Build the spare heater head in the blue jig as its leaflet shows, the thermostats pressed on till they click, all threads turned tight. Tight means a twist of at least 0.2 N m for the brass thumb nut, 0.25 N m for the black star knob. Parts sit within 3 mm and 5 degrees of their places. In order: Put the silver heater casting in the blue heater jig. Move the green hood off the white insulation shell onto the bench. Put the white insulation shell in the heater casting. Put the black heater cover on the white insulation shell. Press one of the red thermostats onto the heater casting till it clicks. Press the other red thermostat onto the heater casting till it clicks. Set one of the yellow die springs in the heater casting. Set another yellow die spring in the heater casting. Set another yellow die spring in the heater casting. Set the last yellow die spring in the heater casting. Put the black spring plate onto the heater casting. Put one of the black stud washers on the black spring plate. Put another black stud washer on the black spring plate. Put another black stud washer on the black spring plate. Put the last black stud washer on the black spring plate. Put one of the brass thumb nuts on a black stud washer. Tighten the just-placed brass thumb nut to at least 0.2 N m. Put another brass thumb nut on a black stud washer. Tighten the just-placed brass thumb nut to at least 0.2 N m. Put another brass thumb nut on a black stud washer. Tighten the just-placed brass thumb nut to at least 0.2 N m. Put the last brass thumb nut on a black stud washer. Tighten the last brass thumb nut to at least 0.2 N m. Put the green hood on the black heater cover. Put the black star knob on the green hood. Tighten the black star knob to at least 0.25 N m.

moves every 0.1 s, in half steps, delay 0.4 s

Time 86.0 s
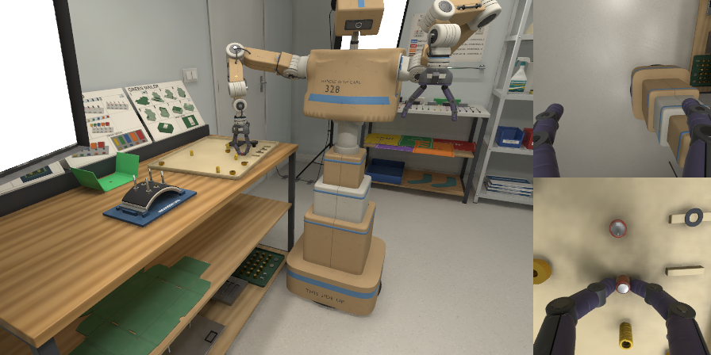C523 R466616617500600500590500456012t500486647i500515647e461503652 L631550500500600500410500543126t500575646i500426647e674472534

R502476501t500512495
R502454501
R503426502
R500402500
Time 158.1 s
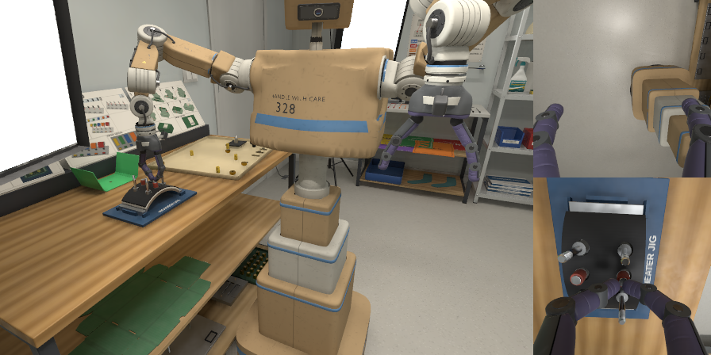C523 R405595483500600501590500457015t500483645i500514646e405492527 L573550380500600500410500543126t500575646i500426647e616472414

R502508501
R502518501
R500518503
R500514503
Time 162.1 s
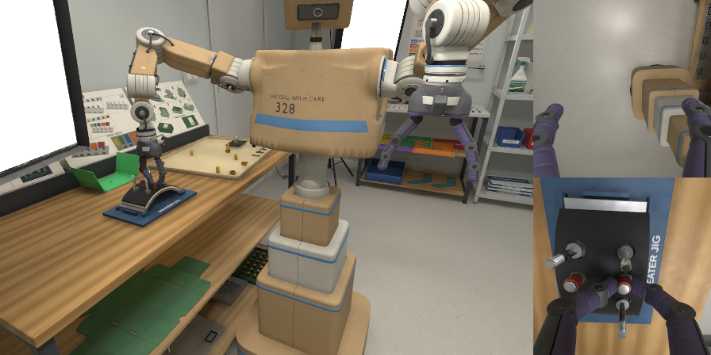C523 R405599483500600500590500457010t500488646i500515647e405494526 L573550380500600500410500543126t500575646i500426647e616472414

Rt500501500i500499500
Rt500498500i500502500
R502492501t500496500i500504500
Rt500492499i500506499
Rt500493500
Ri500502499
hold
R503488502i500499500
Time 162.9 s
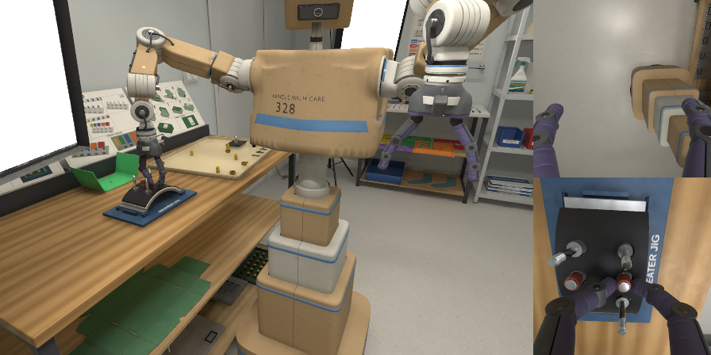C523 R405598483500600500590500457016t500485646i500518647e405493526 L573550380500600500410500543126t500575646i500426647e616472414

R503470502
R503444502500504500500
R506424505500512500500
R511424508501528498500t500499500i500501500
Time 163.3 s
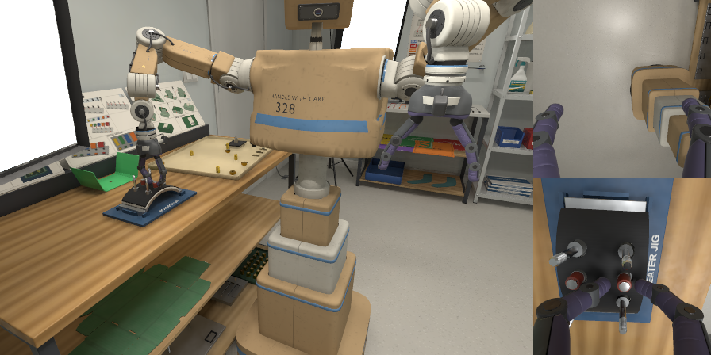C523 R405598483500600500590500457025t500479646i500521646e405493526 L573550380500600500410500543126t500575646i500426647e616472414

R519444514501548498500
R522464517503562500500t500499500
R524480521503570500500
R523490520501564498500
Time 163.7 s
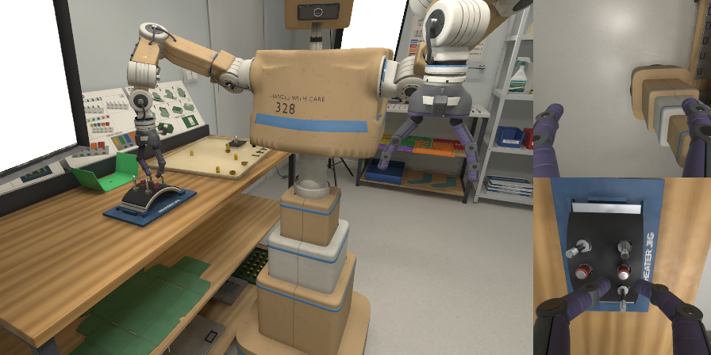C523 R406586483500600499588500452025t500479646i500521646e407488532 L573550380500600500410500543126t500575646i500426647e616472414

R518496516500548500500
R513498510500530500500
R506498505500514500500
hold
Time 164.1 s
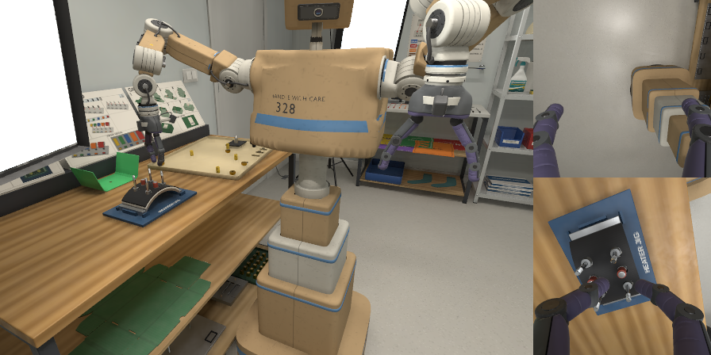C523 R410580487500600500558500419027t500478646i500522646e408487536 L573550380500600500410500543126t500575646i500426647e616472414

hold
hold
hold
hold
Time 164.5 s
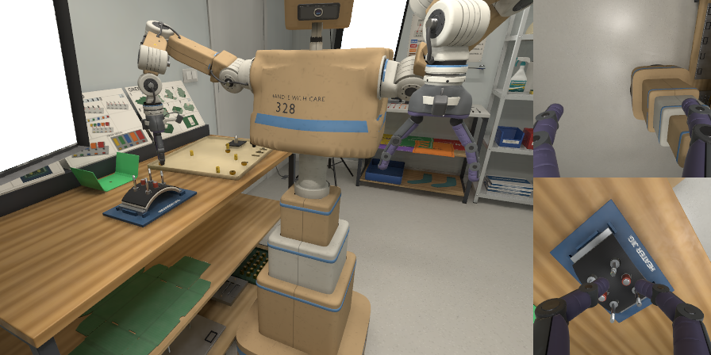C523 R412580488500600500542500409027t500478646i500522646e408487537 L573550380500600500410500543126t500575646i500426647e616472414

R500500503
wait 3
B497500500
B489500500
B478500500
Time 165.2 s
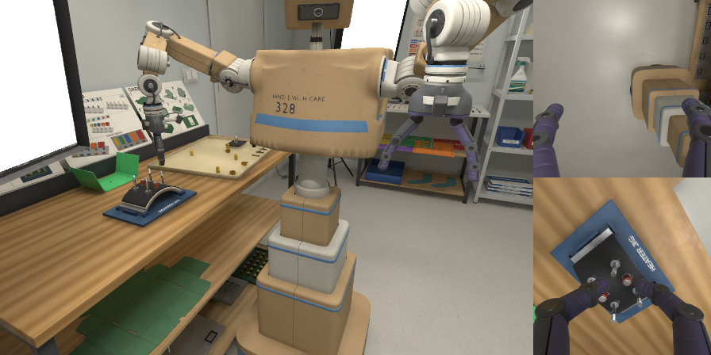C523 R411581488500600500542500409027t500478646i500522646e408488537 L573550380500600500410500543126t500575646i500426647e616472414

B466500500
B455500500
R504496505500500500500 B446500500
B438500500
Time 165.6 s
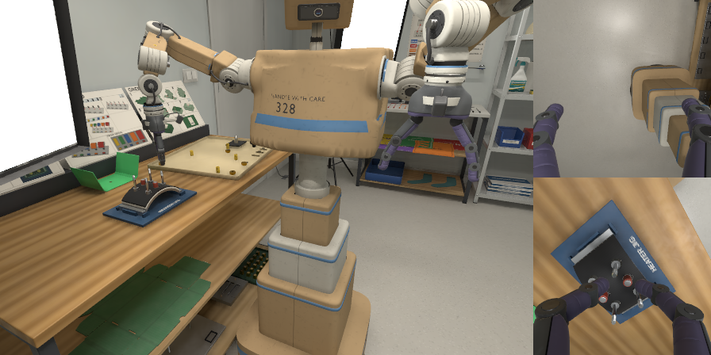C523 R412581490500600500542500409027t500478646i500522646e410488542 L574551382500600501410500543126t500575646i500426647e618472418

B434500500
B432500500
B431500500
B433500500
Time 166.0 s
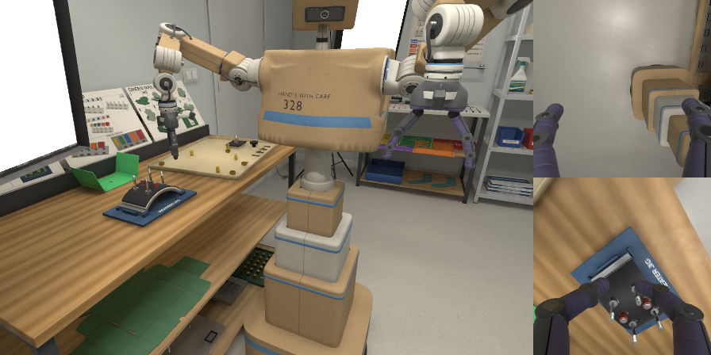C523 R421581508500600500542500409027t500478646i500522646e419488561 L582550401500600500410500543126t500575646i500426647e627472438

B437500500
B444500500
B453500500
B463500500
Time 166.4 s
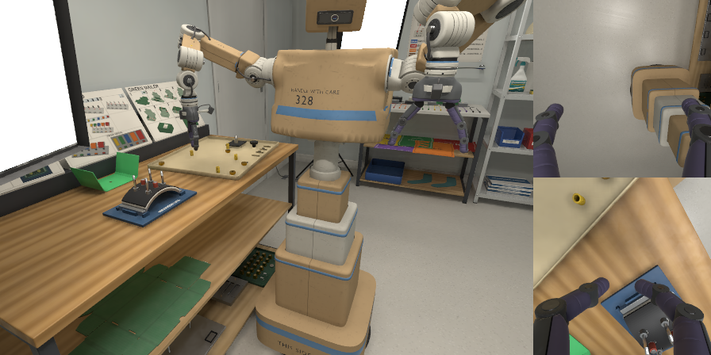C523 R435580537500600500542500409027t500478646i500522646e431488586 L596550429500600500410500543126t500575646i500426647e639472463

B474500500
B487500500
hold
hold
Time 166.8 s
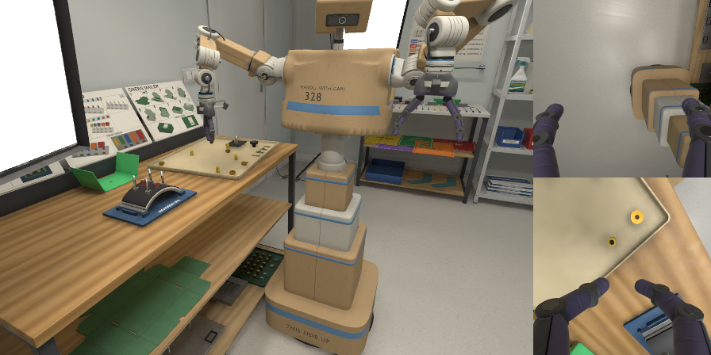C523 R443580554500600500542500409027t500478646i500522646e439487603 L604550446500600500410500543126t500575646i500426647e647472480

hold
hold
R504512505
R502532504 L503498502
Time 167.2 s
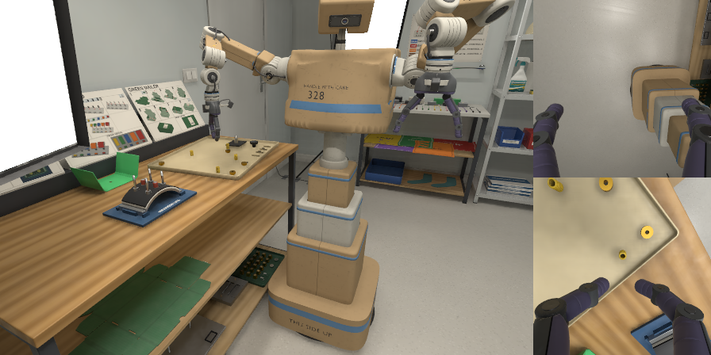C523 R444581558500600500542500409027t500478646i500522646e441488606 L606551450500600500410500543126t500575646i500426647e648472483

R502552501
R502562501
R502568504
R504566505
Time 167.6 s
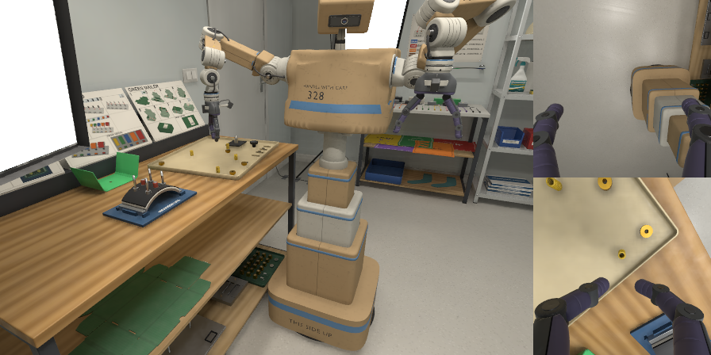C523 R445583558500600500542500409027t500478646i500522646e440489606 L606550450500600500410500543126t500575646i500426647e649472484

R504566505
R503562502
R502554501
R502544501
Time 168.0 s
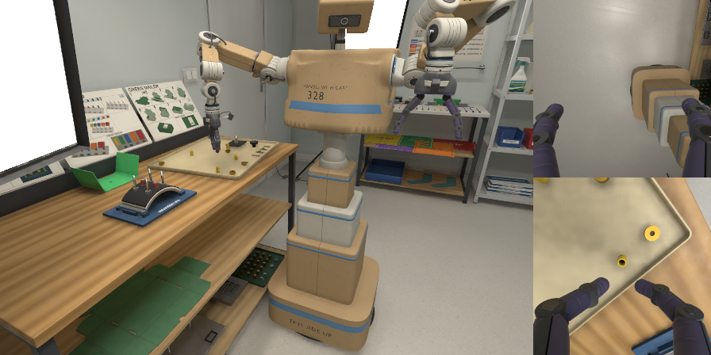C523 R445596558500600501542501409027t500478646i500522646e437495600 L606551450500600500410500543126t500575646i500426647e649472483

R502534501
R503524502
R502510501
hold
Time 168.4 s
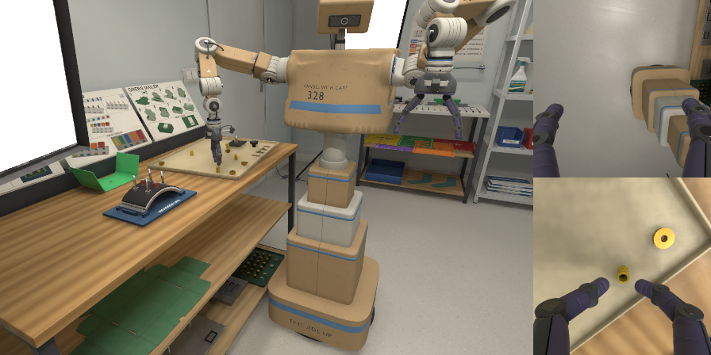C523 R445610558500600501542500409027t500478646i500522646e435501595 L606551450500600500410500543126t500575646i500426647e649472483

hold
R503498502
Rt500505500i500495500
hold
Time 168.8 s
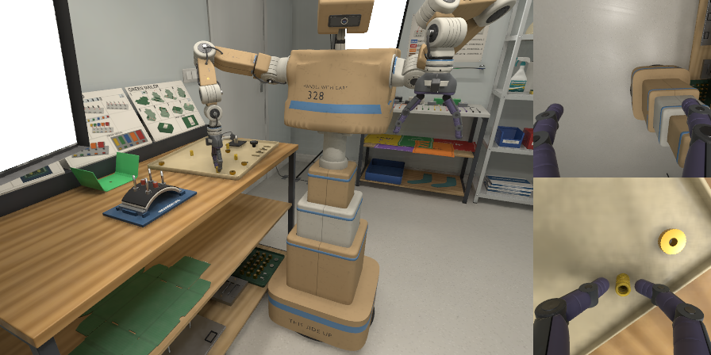C523 R445614558500600500542500409027t500478646i500522646e435503593 L606551450500600500410500543126t500575646i500426647e649472484

R502496501t500505500
Rt500505500i500495500
Rt500505500i500495500
Rt500505500i500495500
Rt500503498i500496498
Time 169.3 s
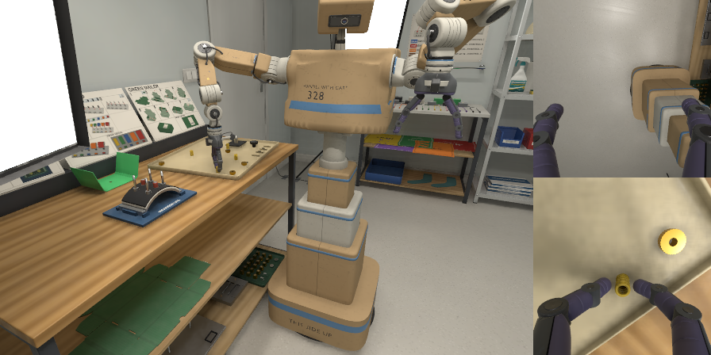C523 R445614558500600500542500409018t500482646i500517646e435503593 L606551450500600500410500543126t500575646i500426647e649472483

Rt500507496i500489495
Rt500512494i500482491
Ri500481492
R502494501t500512495
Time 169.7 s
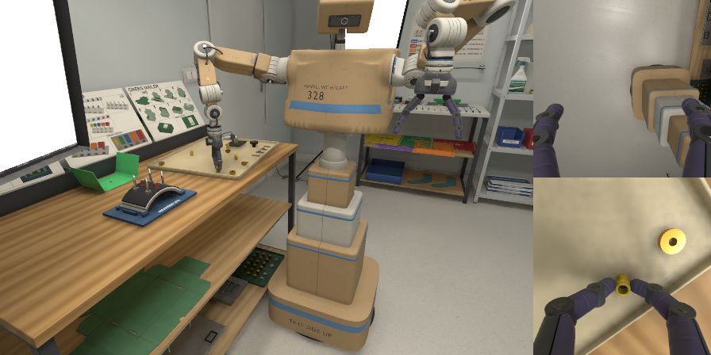C523 R445614558500600500542500409013t500485646i500515647e435503594 L606551450500600500410500543126t500575646i500426647e649472484

R502478501
R502456501t500508497i500488496
R502424501t500505499i500493498
R500402500t500506498i500492497
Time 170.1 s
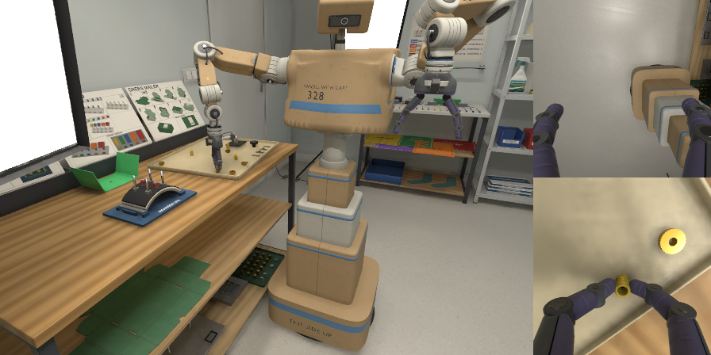C523 R445614558500600500542500409011t500486645i500514646e435503594 L606551450500600500410500543126t500575646i500426647e649472484

R491392496t500507497i500489496
R477392490t500509497i500487495
R454406478502498501500t500510496i500485494
R434422468t500511496i500484493
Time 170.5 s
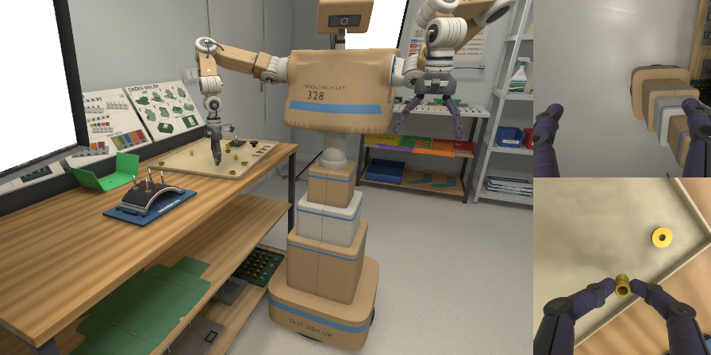C523 R445598558500600499542499409012t500486646i500515646e437496600 L606551450500600500410500543126t500575646i500426647e649472484

R420448460t500512495i500482492
R415470457t500510496i500485494
R431488466t500508496i500487494
R451494476t500510496i500485494
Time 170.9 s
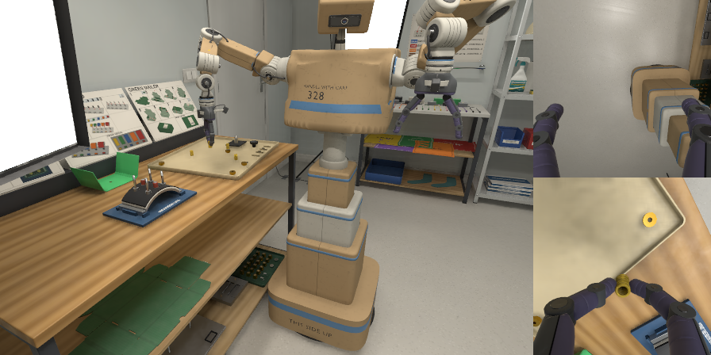C523 R434580553500600500543500410011t500486646i500514646e441487603 L606551450500600500410500543126t500575646i500426647e649472483

R476496489t500511495i500483492
Rt500507497i500489496
Rt500505498i500493497
R503496502499500502500
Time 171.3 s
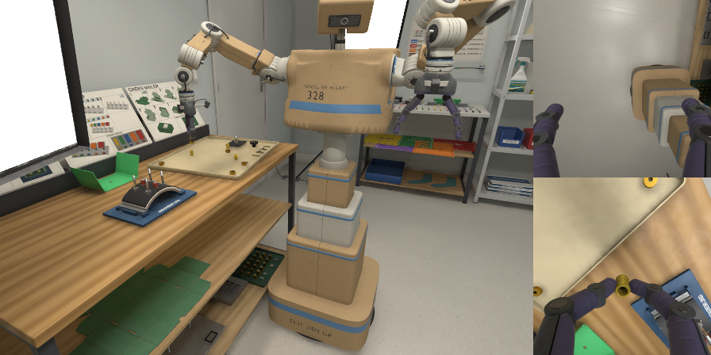C523 R420578546500600500543500410011t500486646i500514646e442485593 L606551450500600500410500543126t500575646i500426647e649472483

hold
hold
B502500500
B508500500
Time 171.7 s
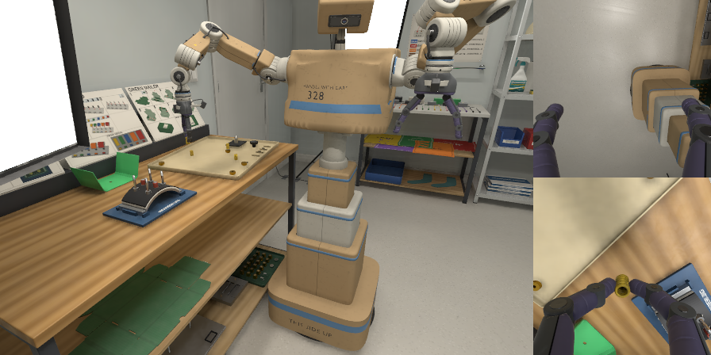C523 R420578546500600500543500410012t500486646i500515646e442485592 L606550450500600500410500543126t500575646i500426647e649472484

B515500500
B521500500
B526500500
B531500500
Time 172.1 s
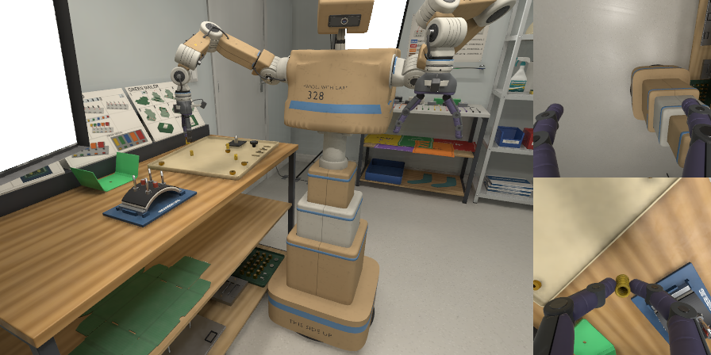C523 R419578544500600500543500410012t500486646i500515646e441485591 L605550448500600500410500543126t500575646i500426647e648472482

B536501500
B540501500
B543500500
B545500500
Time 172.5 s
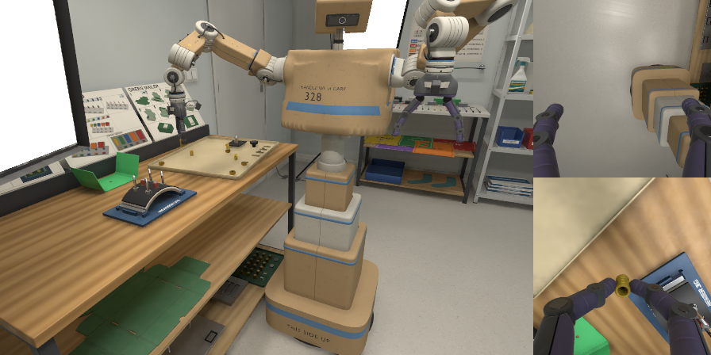C523 R415578535500600500543500410012t500486646i500515646e437485581 L601551439500600500410500543126t500575646i500426647e643472473

B548501499
B548501499
B547500500
B547500500
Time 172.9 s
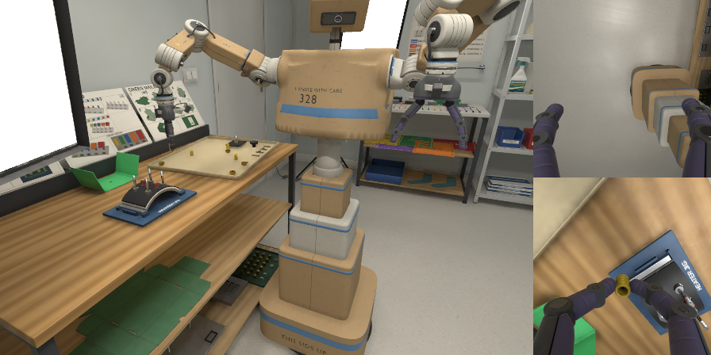C523 R408578519500600500543500410012t500486646i500515646e429485566 L594551423500600500410500543126t500575646i500426647e636472457

B544500500
B541501500
B537501500
B534500500
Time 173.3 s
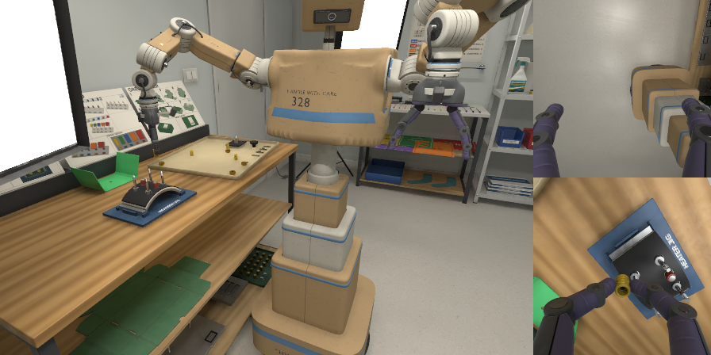C523 R398578500500600500543500410012t500486646i500515646e421485549 L584550403500600500410500543126t500575646i500426647e628472440

B528500500
B522500500
B516500500
B510500500
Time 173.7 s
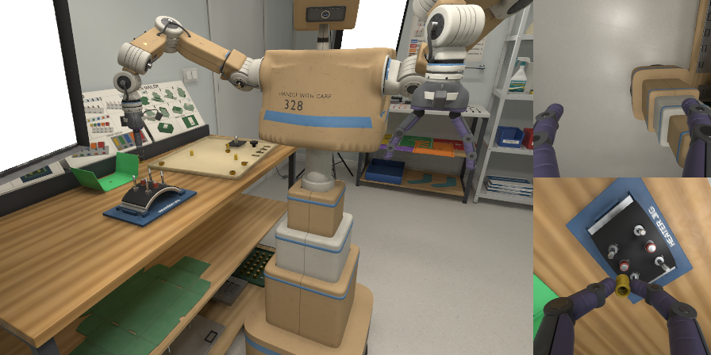C523 R392578486500600500543500410012t500486646i500515646e415485534 L578551390500600500410500543126t500575646i500426647e622472425

hold
hold
hold
hold
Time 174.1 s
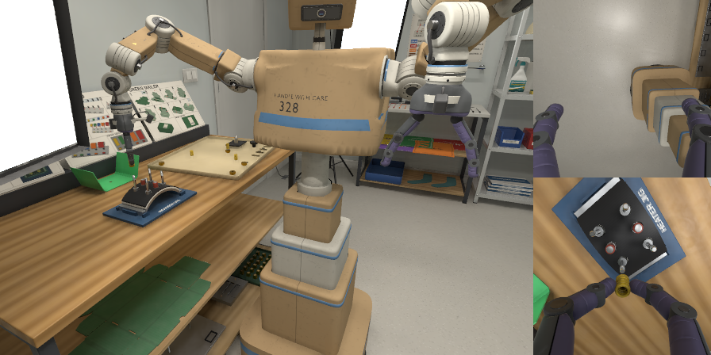C523 R390578481500600500543500410012t500486646i500515646e412485528 L575550385500600500410500543126t500575646i500426647e619472419

hold
R502510501
R502522504
R504524505
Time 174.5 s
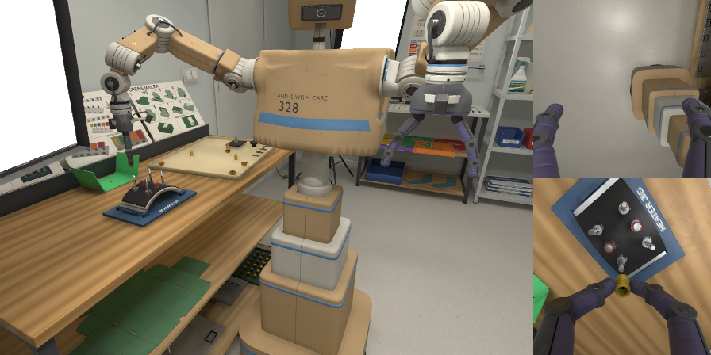C523 R390578481500600500543500410012t500486646i500515646e411485527 L575550385500600500410500543126t500575646i500426647e618472418

R502520504500502500500
R503512502
hold
hold
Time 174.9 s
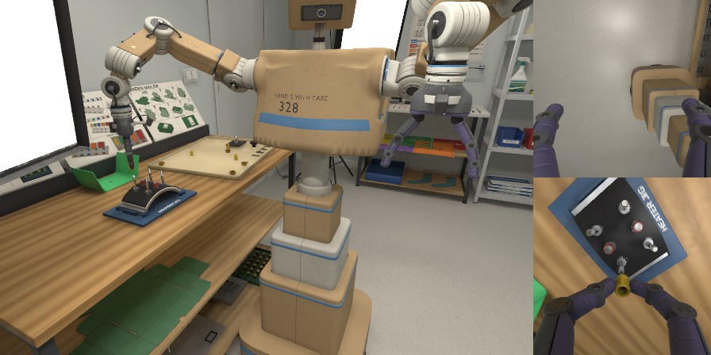C523 R390583481500600500543500410012t500486646i500515646e411487527 L575551385500600500410500543126t500575646i500426647e618472418

hold
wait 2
R500498503
hold
R502502504
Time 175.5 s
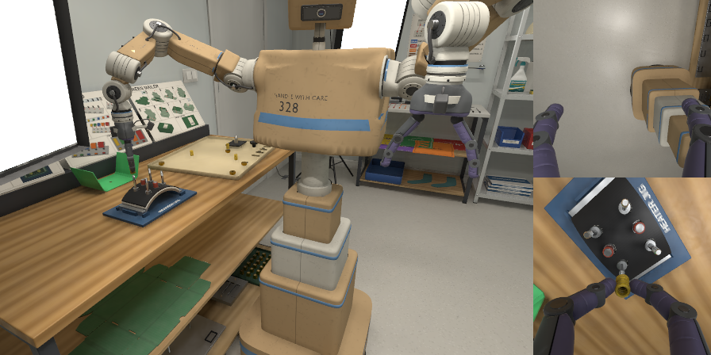C523 R390584481500600500542500409012t500486646i500515646e410488527 L575551385500600500410500543126t500575646i500426647e618472418

R503506502
R502506501
R502504501500498500500
R502502501
R503504502500500500500
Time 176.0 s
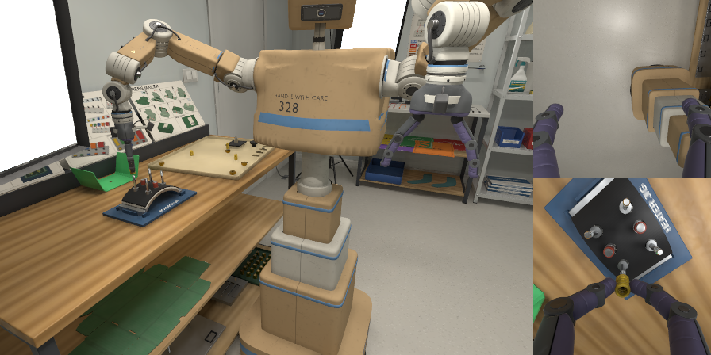C523 R390585482500600500542500409012t500486646i500515646e410488527 L575551385500600500410500543126t500575646i500426647e618472418

R503506502
R503508502
R502508501
R502508501
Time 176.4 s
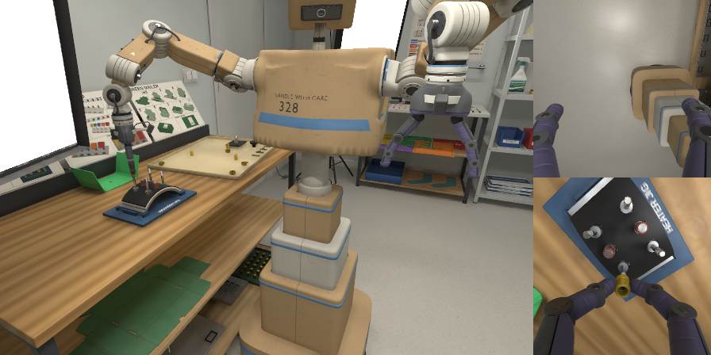C523 R390587482500600500542500409012t500486646i500515646e410489526 L575551385500600500410500543126t500575646i500426647e618472418

R502508501
R504508501
R504508501
R502508501
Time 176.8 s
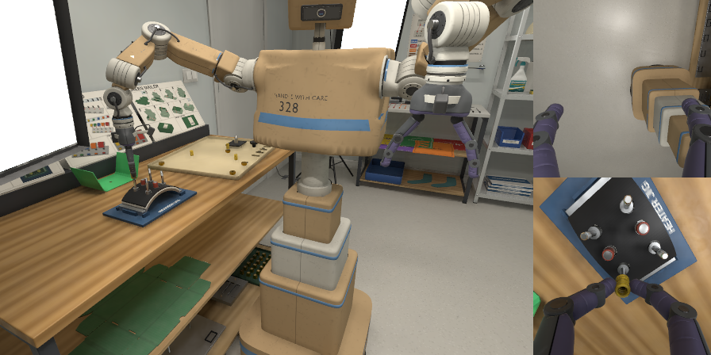C523 R389589482500600500542500409012t500486646i500515646e409490526 L575551385500600500410500543126t500575646i500426647e618472418

R502508501
R503508502
R503508502
R502508501
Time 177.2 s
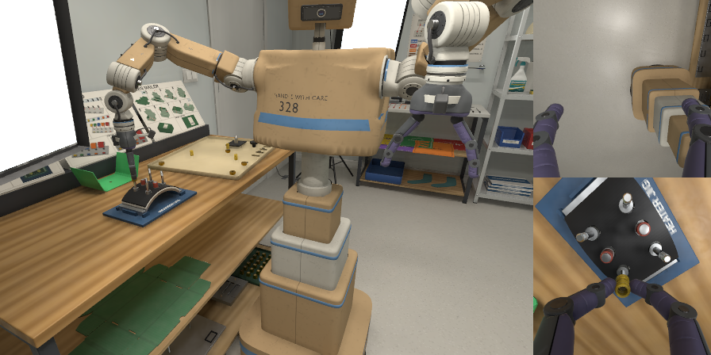C523 R389592482500600500542500409012t500486646i500515646e409491525 L575551385500600500410500543126t500575646i500426647e618472418

R502508501
R502508501
R503508502
R503508502
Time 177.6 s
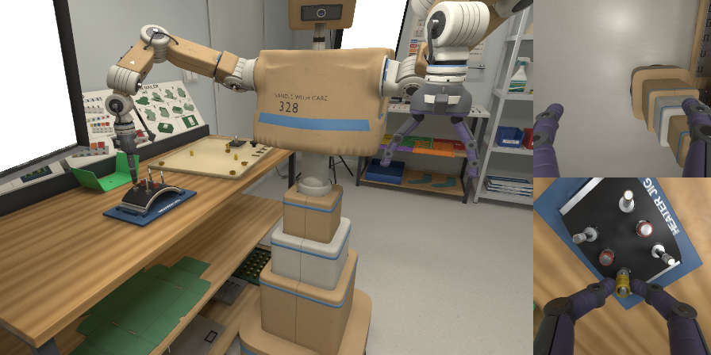C523 R390594482500600500542500409012t500486646i500515646e408493525 L575551385500600500410500543126t500575646i500426647e618472418

R503506502
R502502501
hold
hold
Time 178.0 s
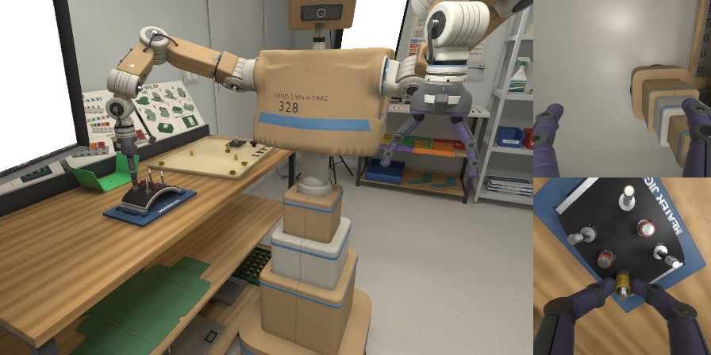C523 R390596482500600500542500409012t500486646i500515646e408494524 L575551385500600500410500543126t500575646i500426647e618472418

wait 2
Rt500504499i500494498
Rt500501500i500498500
Rt500499500i500501500
Rt500497500i500503500
Rt500496500i500504500
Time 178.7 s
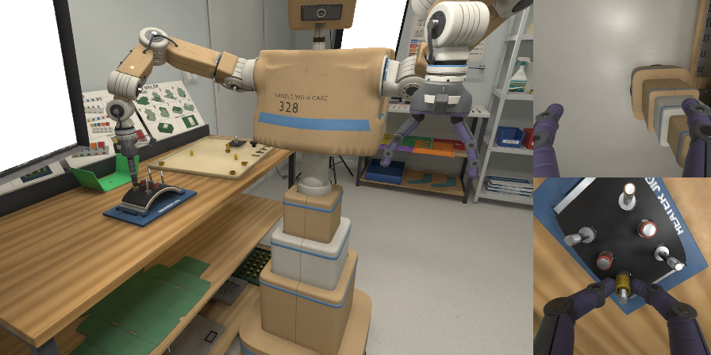C523 R389597482500600500542500409012t500486646i500515646e408494524 L575551385500600500410500543126t500575646i500426647e618472418

hold
Rt500497500
hold
R503494502i500501500
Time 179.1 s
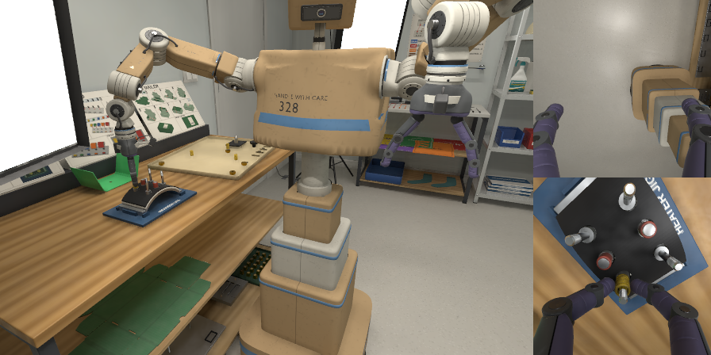C523 R389597482500600500542500409019t500482646i500518646e408494524 L575551385500600500410500543126t500575646i500426647e618472418

R503478502t500499500
R502458504
R502440511500496500500
R499434524500488500500t500498500i500502500
R494442555500476500500
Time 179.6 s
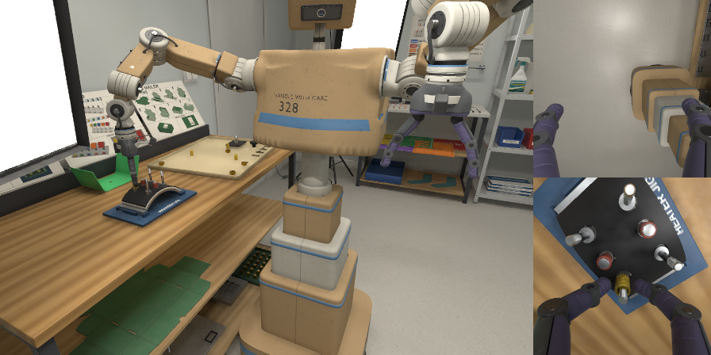C523 R390595482500600500542500409024t500479646i500520647e408494524 L575551385500600500410500543126t500575646i500426647e618472418

R488456586502462501500
R487474608503454500500
R487486615503450500500
R487494618502448501500
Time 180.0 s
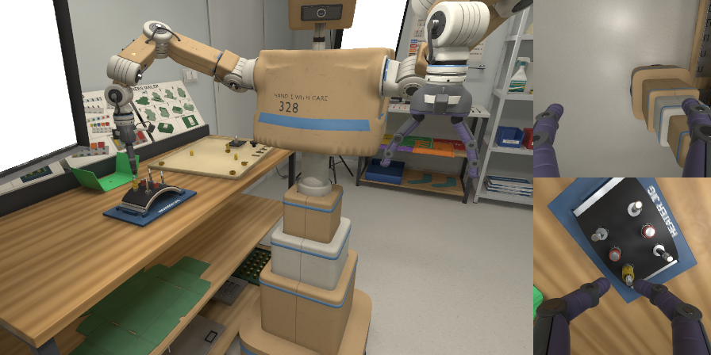C523 R388583490500600499553500415027t500478646i500521647e410488533 L575551384500600501410500543126t500575646i500426647e618472418

R488498613502450501500
R488498616503448500500e532484564
R487496618504448501500e539470549
R487496618503450502500e539468541
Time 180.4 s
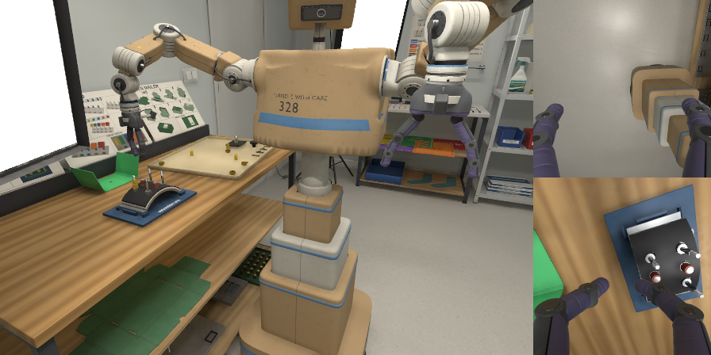C523 R386581509500600499576499436028t500477646i500522647e412490553 L575550385500600500410500543126t500575646i500426647e618472418

R487496618502450501500
R488496616502448501500
R488498613502448501500
R488496610502450501500
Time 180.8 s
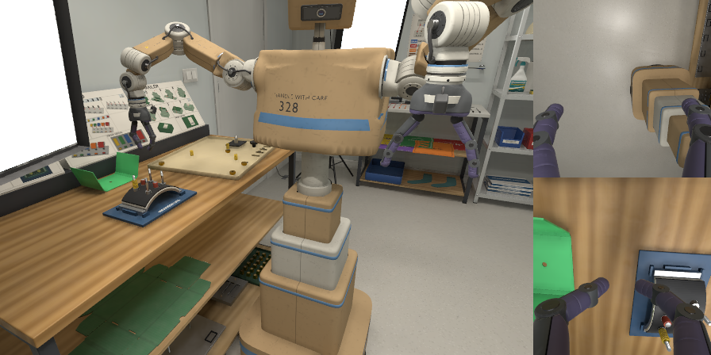C523 R382581536500600500596500472028t500477646i500522647e420485566 L575550385500600501410500543126t500575646i500426647e618472418

R488496603500454500500
R492496581502464501500
R496496559502474501500
R499496532502486501500
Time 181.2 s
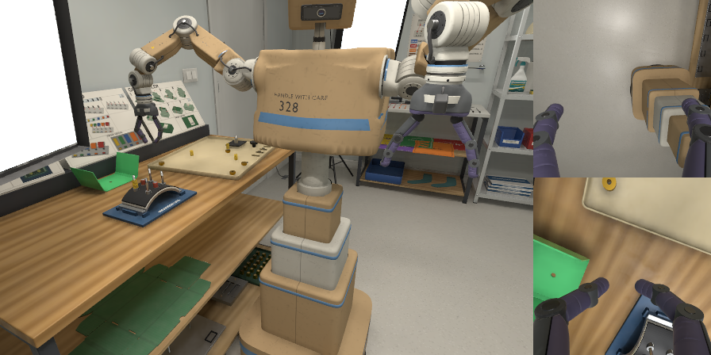C523 R379581559500600500600500508028t500477646i500522647e426481571 L575550385500600500410500543126t500575646i500426647e618472418

hold
hold
hold
hold
